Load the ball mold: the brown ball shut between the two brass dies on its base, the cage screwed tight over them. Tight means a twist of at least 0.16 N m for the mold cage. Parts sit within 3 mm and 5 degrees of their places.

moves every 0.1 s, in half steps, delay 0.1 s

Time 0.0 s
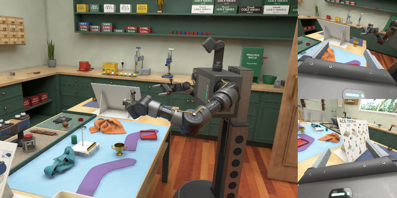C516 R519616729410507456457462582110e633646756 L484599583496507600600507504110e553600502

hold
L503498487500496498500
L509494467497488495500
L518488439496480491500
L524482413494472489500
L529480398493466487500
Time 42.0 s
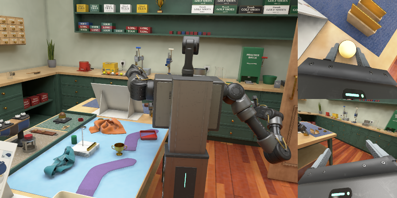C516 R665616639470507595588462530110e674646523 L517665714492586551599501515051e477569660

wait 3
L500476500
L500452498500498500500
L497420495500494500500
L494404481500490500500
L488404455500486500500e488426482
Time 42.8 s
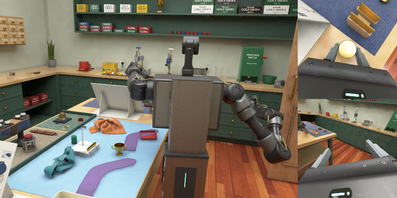C516 R665616639470507595588462530110e674646523 L516654713490586551598500518051e475559658

L481424428498482500500e492432481
L474454407496478501500e492448483
L469480394496476501500e503452485
L458496390496476501500e509456486
L449498394496476501500e503460485
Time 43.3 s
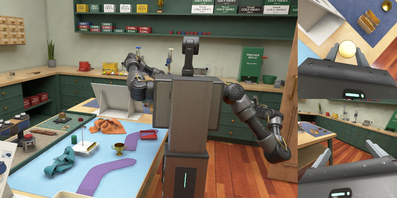C516 R665616639470507595588462530110e674646523 L511641695483586547595500533051e473547654

L432500402496474501500e496456480
L418500413496474501500e479464480
L405500430496476501500e450478478
L395498449496478501500e423492474
L385496469498482500500e400498464
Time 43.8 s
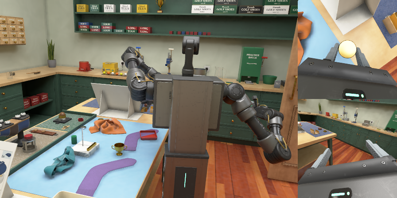C516 R665616639470507595588462530110e674646523 L490641670473588540585502553051e464538648

L384496484498484500500e392504455
L385496496500486500500e386510445
L386494504500488500500e380522436
L385492508500488500500
L385492508502488500500
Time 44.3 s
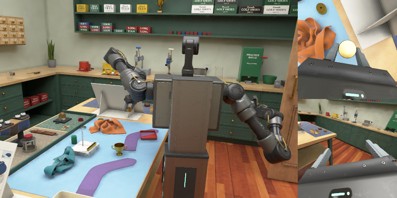C516 R665616639470507595588462530110e674646523 L460640669468588535577502564051e433542633

L385494508502490500500
L385494508502490502500
L387492506500490502500e430530423
L387492506500490502500e434540422
L388492503502492502500
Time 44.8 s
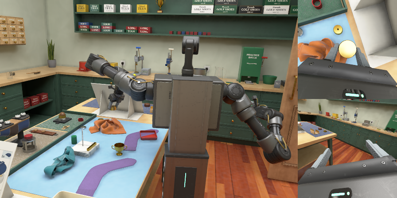C516 R665616639470507595588462530110e674646523 L430639671466588532571502571051e412551613

L386494502502492502500
L386492502502492502500
L386492502502492502500e468546445
L388490501502492502500e473548451
L387492499502492502500
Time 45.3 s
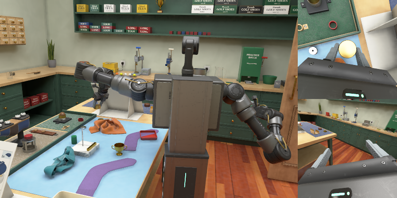C516 R665616639470507595588462530110e674646523 L403638672463588531566501575051e402561599

L385492500502494502500
L387490499503494503500
L389490497503494503500
L387490497503494503500e496518493
L387490497503496503500e499512504
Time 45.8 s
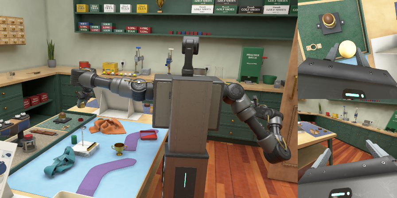C516 R665616639470507595588462530110e674646523 L373637671461587529561501579051e399568591

L387494496503496503500e502504512
L390500495503496503500e505502525
L399512495503494503500e510506537
L433532500
L468544503
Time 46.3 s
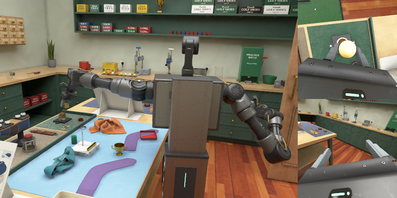C516 R665616639470507595588462530110e674646523 L342639669458586529557500582051e401571597

L491530504
L501508504500500502500
hold
hold
hold
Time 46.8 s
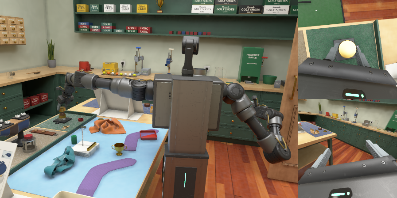C516 R665616639470507595588462530110e674646523 L339644669457586529557501582051e401573599

hold
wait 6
L502496500
hold
hold
hold
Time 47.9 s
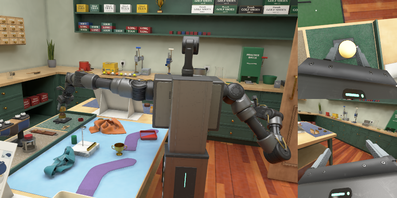C516 R665616639470507595588462530110e674646523 L340644670457586529557501582051e401572599

L500514500
L500528498
L500532498
L502526500502500500500
L502520500
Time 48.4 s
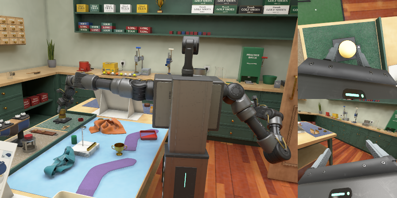C516 R665616639470507595588462530110e674646523 L339651670457586529557501582051e401575599

L502516498
L500508500
hold
hold
L500504500500500500524
hold
